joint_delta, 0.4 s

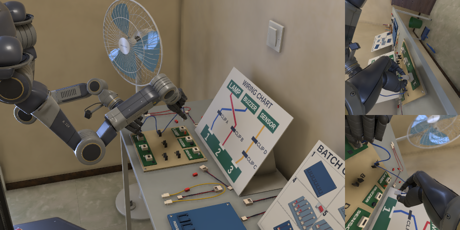R joints 1 40 -12 76 39 -76 -87, 627 -51 118, 58 -1 -81, 1 100 0, 3, tips 15 33 125, 16 58 126, 6 44 65, -10 42 58, -22 41 53. L joints -52 3 33 105 29 -57 -85, 469 -6 42, 66 -4 -75, -5 99 -10, 2, tips 13 -35 124, 16 -59 126, 7 -45 63, -10 -43 56, -22 -42 51. Torso joints 531. Base. Camera 210 -1248 814, 26 84 -48, 96 -30 1

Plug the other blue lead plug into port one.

R500501500499500500500497t501508498i501492498m500500500r500500500l500500500 L494478496499507548537498t506486496i503515495m500500501r500500499l500500500 B500500500
